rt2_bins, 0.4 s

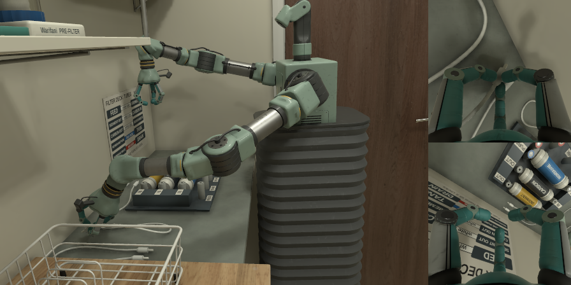R 625 -137 316, 0 0 -100, 0 100 0, 32, tips 0 -25 133, 21 12 133, -21 12 133. L 727 391 32, 57 -8 -82, 81 -10 58, 11, tips 0 12 131, 13 -6 131, -13 -6 130. Base. Camera 269 1345 552, 7 -96 -27, -100 -5 -6

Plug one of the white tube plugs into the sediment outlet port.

0 128 128 128 128 128 128 196 128 128 128 128 128 128 128 128 128 119 94 169 99 147 154 255 128 128 129 128 128 128 128 128 128 128 128 128
